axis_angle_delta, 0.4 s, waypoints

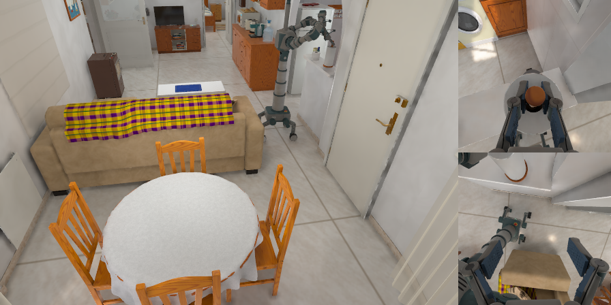R 344 -260 1447, 20 5 -98, 28 -96 0, 96. L 559 -111 1304, 69 -17 -70, -25 -97 -1, 20. Base. Camera -937 -3504 2190, 6 81 -58, 100 -7 0

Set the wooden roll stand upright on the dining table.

right position: -0.1 0.0 0.0
left position: -13.6 7.6 0.1; rotation: -0.06 0.03 1.00 5.9; gripper: 1.2
base: 0.0 0.0 0.0
